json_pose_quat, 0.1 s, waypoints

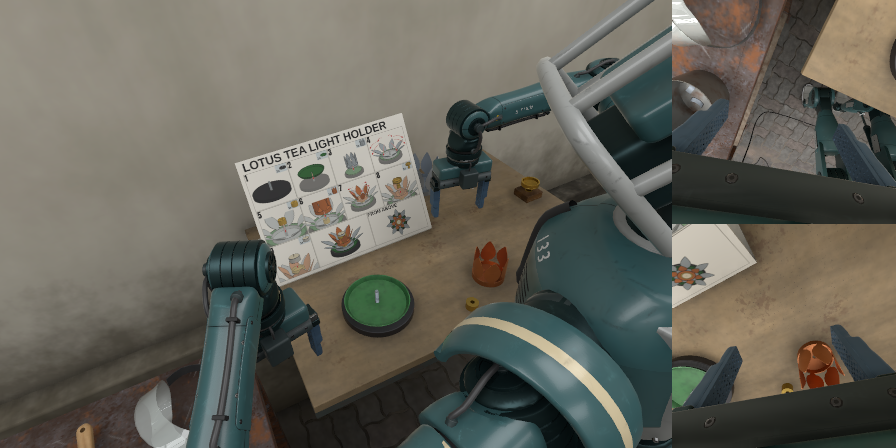R 396 -177 991, 0 1 -100, -51 -86 -1, 94. L 321 352 1049, -1 0 -100, -13 -99 0, 110. Base. Camera -4 452 1571, 62 -45 -64, -66 -75 -11
{"right": {"position": [0.396, -0.177, 0.991], "rotation": [0.004, -0.965, 0.263, 0.001], "gripper": 0.094}, "left": {"position": [0.321, 0.352, 1.049], "rotation": [0.000, -0.998, 0.065, 0.004], "gripper": 0.110}, "base": [0.000, 0.000, 0.000]}

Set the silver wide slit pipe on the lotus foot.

{"right": {"position": [0.427, -0.233, 0.997], "rotation": [0.002, -0.960, 0.281, -0.001]}, "left": {"position": [0.320, 0.353, 1.049]}, "base": [0.000, 0.000, 0.001]}
